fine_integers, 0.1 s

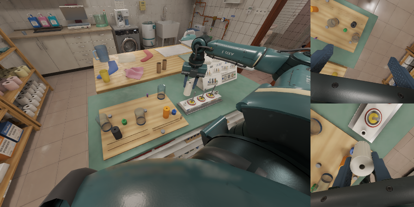R 385 -472 211, 0 1 -100, -78 -62 0, 37. L 416 29 569, 0 0 -100, 0 100 0, 110. Base. Head -34 46. Camera 96 -46 562, 57 -39 -72, -57 -82 0
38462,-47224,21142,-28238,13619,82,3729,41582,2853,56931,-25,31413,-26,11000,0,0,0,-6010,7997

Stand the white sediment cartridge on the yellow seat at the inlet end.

38231,-51746,21545,-28114,14111,13,3243,41573,2849,56933,-27,31409,-18,11000,-7,-8,-1,-5982,7970
